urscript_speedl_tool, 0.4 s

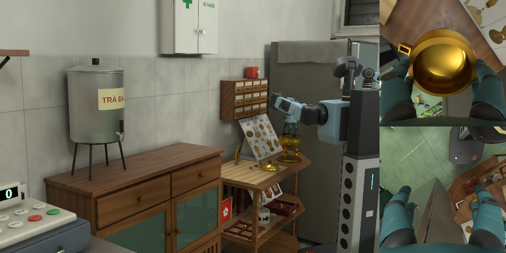R 1091 305 2487, 0 100 0, -93 0 -37, 112, tips 19 -66 131, 19 66 131, -19 66 131, -19 -66 131. L 675 502 2660, 0 100 0, -14 0 99, 112, tips 19 65 131, 19 -66 130, -19 -66 130, -19 65 131. Base. Camera 676, 0 17 99, 100 0 0

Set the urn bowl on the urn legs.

speedl(in_tool([0.000, 0.000, 0.000, 0.00, 0.00, 0.00]), a=5) # right
rq_move(0) # right
set_thumb([0.000, 0.000, 0.000]) # right
set_index([0.000, 0.000, 0.000]) # right
set_middle([0.000, 0.000, 0.000]) # right
set_ring([0.000, 0.000, 0.000]) # right
speedl(in_tool([0.001, 0.000, -0.003, 0.00, 0.00, 0.00]), a=5) # left
rq_move(98) # left
set_thumb([-0.003, 0.044, -0.003]) # left
set_index([-0.003, -0.070, 0.003]) # left
set_middle([-0.003, -0.070, 0.002]) # left
set_ring([-0.003, 0.060, 0.000]) # left
set_base([0.000, 0.000, 0.000])
